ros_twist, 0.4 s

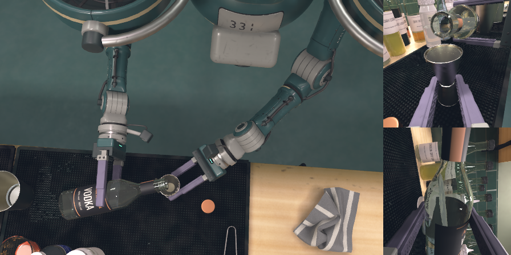R 484 -276 107, 100 5 -5, 6 -20 98, 66. L 437 -145 44, 54 -77 -34, -82 -58 0, 29. Camera 556 -75 1015, -27 -3 -96, -8 100 -1

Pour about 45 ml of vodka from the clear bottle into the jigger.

right_twist: {linear: {x: 0.012, y: 0.004, z: 0.025}, angular: {x: 0.54, y: 0.13, z: 0.00}}
right_gripper: {position: 0.056}
left_twist: {linear: {x: 0.000, y: 0.000, z: 0.000}, angular: {x: 0.00, y: 0.00, z: 0.00}}
left_gripper: {position: 0.001}
